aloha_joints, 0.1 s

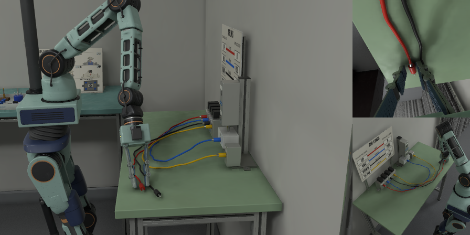R joints 20 48 -31 124 0 -9 48, 305 -424 885, 4 -51 -86, 100 8 0, 28. Torso joints 439. Base. Camera 225 -1653 1469, 15 94 -29, 99 -16 -1
[0.341, 0.838, -0.540, 2.159, 0.002, -0.157, 0.837, 0.20, 0.439, 0.000, 0.000, 0.000]

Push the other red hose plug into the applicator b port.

[0.338, 0.841, -0.538, 2.152, 0.008, -0.141, 0.842, 0.13, 0.439, 0.000, 0.000, 0.000]
